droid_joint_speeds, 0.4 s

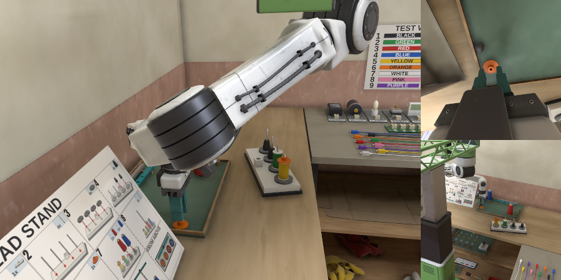R joints -58 75 116 111 -65 -73 -60, 673 -2 49, 0 0 -100, 0 -100 0, 26. Torso joints 559. Base. Camera 426 712 548, 20 -90 -38, -98 -20 -4

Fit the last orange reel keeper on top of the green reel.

[0.01, -0.08, 0.07, -0.09, 0.08, 0.06, 0.03, 0.73, 0.000, 0.000, 0.000, 0.000]
